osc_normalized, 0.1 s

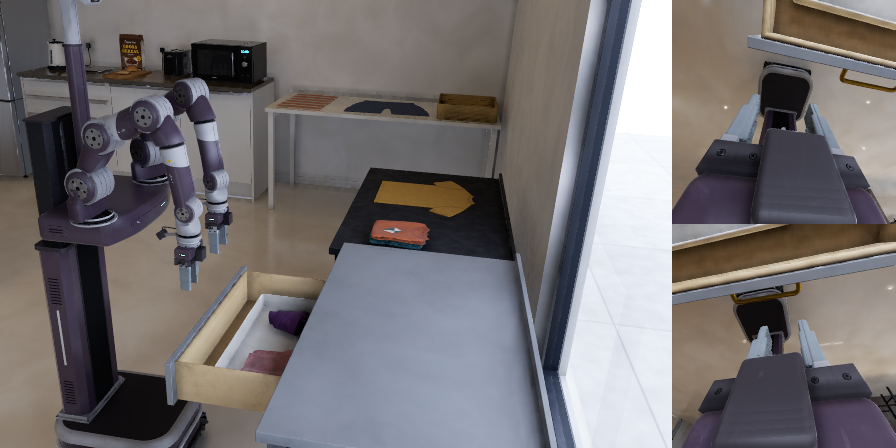R 347 -212 889, -4 0 -100, 1 -100 0, 40. L 339 54 891, 1 0 -100, 0 -100 0, 66. Base. Camera 1017 -1732 1723, -15 92 -37, 98 18 4

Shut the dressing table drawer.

[0.011, 0.001, -0.004, 0.000, 0.005, 0.000, 0.14, 0.012, 0.001, -0.004, 0.000, 0.005, 0.000, -0.40, 0.004, 0.000, 0.000]
